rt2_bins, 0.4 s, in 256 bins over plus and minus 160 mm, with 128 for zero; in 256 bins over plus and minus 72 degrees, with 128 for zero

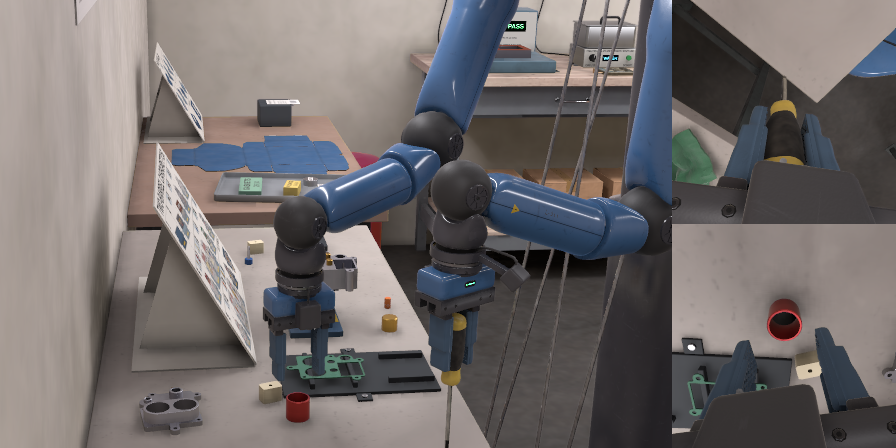R 531 -22 81, 0 -1 -100, 100 -5 0, 52. L 420 215 178, 0 0 -100, -98 -20 0, 29. Base. Camera 1120 1279 746, -42 -86 -30, -90 44 2

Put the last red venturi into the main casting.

0 128 128 123 128 128 128 115 128 128 128 128 128 128 255 128 128 128
